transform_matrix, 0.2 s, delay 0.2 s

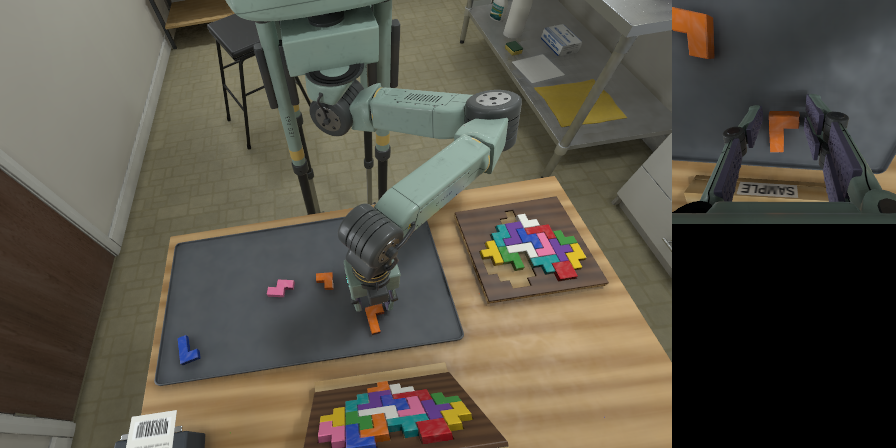R 688 -11 37, 0 0 -100, -7 100 0, 46. Base. Camera 942 -56 704, -56 0 -83, 14 98 -10
matrix: -0.998 -0.070 -0.001 0.688 -0.070 0.998 0.003 -0.011 0.001 0.003 -1.000 0.037; gripper: 0.046
base: 0.000 0.000 0.000

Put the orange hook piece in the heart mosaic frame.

matrix: -0.998 -0.070 -0.001 0.688 -0.070 0.998 0.002 -0.011 0.001 0.003 -1.000 0.030; gripper: 0.026
